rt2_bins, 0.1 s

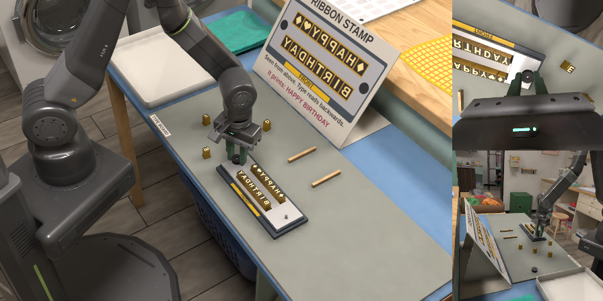R 328 -332 51, 0 0 -100, -3 100 0, 25. Base. Camera -470 -849 1072, 57 39 -72, 56 -83 -1

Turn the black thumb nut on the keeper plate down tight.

0 128 128 128 128 128 90 254 128 128 128
